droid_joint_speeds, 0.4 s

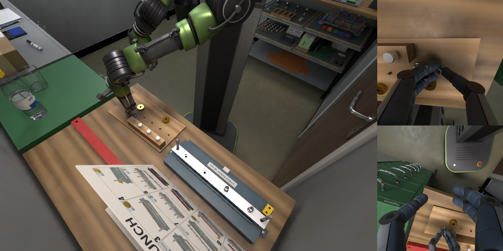R joints 1 -49 126 -41 -77 -85, 151 -294 104, 0 0 -100, -6 100 0, 44, tips 0 -31 145, 12 30 147, -12 30 147. L joints -57 32 38 39 -55 103, 350 -287 37, 2 5 -100, -42 -90 -5, 3, tips 0 10 146, 12 -9 148, -12 -10 147. Torso joints 812. Base. Camera 733 97 604, -55 -17 -82, -33 95 2

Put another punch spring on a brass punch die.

[0.00, 0.00, 0.00, 0.00, 0.00, 0.00, 0.65, 0.000, 0.000, 0.000, 0.000, 0.000, 0.000, 0.000, 0.000, 0.000, 0.00, -0.05, 0.14, -0.04, -0.08, 0.07, 1.00, 0.000, 0.002, -0.003, 0.000, -0.005, -0.002, 0.000, 0.000, -0.003, 0.000, 0.000, 0.000, 0.000]
